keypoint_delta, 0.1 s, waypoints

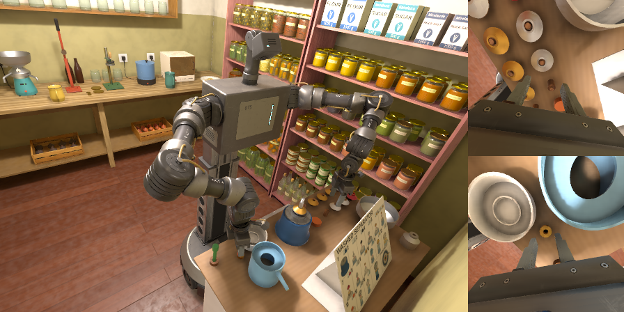R 103 771 559, 10 99 2, 19 0 -98, 35. L 553 736 832, 0 100 0, 6 0 -100, 59. Base. Camera 1685, 6 55 83, 99 -11 0

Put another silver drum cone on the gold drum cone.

R500499499499501501499501501 L525516515500500501499500501 B500500500
